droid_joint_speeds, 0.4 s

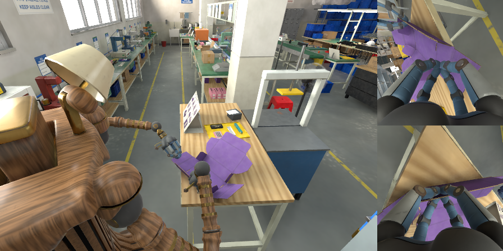R joints 54 44 -86 131 51 -98 11, 542 -58 65, 20 33 -92, 57 73 38, 2, tips 0 -11 178, 11 -1 179, 0 11 178, -11 1 179. L joints 86 73 -108 117 108 -45 -13, 570 246 71, 23 -75 -62, -80 21 -56, 4, tips 0 12 177, 12 1 178, 0 -11 178, -12 0 178. Torso joints 283. Base. Camera 65 -664 1019, 46 70 -54, 83 -55 0

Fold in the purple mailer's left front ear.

[0.00, 0.00, -0.01, -0.01, -0.01, 0.01, -0.01, 1.00, 0.000, 0.000, 0.000, 0.000, 0.000, 0.000, 0.000, 0.000, 0.000, 0.000, 0.000, 0.000, 0.26, 0.06, -0.37, 0.39, -0.41, 0.22, 0.25, 1.00, 0.000, 0.000, 0.000, 0.000, 0.000, 0.000, 0.000, 0.000, 0.000, 0.000, 0.000, 0.000, 0.004, 0.000, 0.000, 0.000]
